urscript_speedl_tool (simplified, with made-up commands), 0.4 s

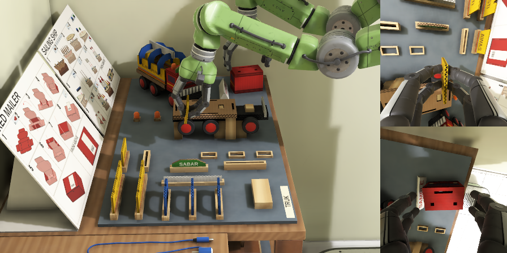R 157 735 1860, 0 100 0, 98 0 19, 106, tips 18 -61 146, 18 61 146, -18 61 146, -18 -60 146. L -28 708 1472, -28 96 0, -96 -28 1, 0, tips 18 7 146, 18 -8 146, -18 -8 146, -18 7 146. Base. Camera 833, -1 46 89, 100 3 0

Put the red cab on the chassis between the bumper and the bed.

right: speedl(in_tool([0.000, 0.000, 0.000, 0.00, 0.00, 0.00]), a=5)
right: rq_move(41)
right: set_thumb([0.000, 0.000, 0.000])
right: set_index([0.000, 0.000, 0.000])
right: set_middle([0.000, 0.000, 0.000])
right: set_ring([0.000, 0.000, 0.000])
left: speedl(in_tool([-0.122, -0.155, -0.113, -0.05, -0.01, -0.01]), a=5)
left: rq_move(255)
left: set_thumb([0.000, 0.000, 0.000])
left: set_index([0.000, 0.000, 0.000])
left: set_middle([0.000, 0.000, 0.000])
left: set_ring([0.000, 0.000, 0.000])
set_base([0.000, 0.000, 0.000])
